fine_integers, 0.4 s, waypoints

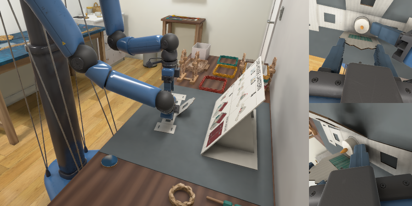R 482 82 16, -11 74 -66, 10 -66 -75, 0. L 456 117 100, 4 1 -100, 15 -99 0, 59. Base. Camera 755 -755 568, -34 80 -50, 92 40 2
48204,8209,1617,-22903,-1779,764,0,45562,11656,10012,-31240,-2403,-659,5891,0,0,0

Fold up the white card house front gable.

48031,8198,1358,-22956,-1795,799,13,43139,11281,9710,-30727,-2390,-4560,5678,11,-40,-4
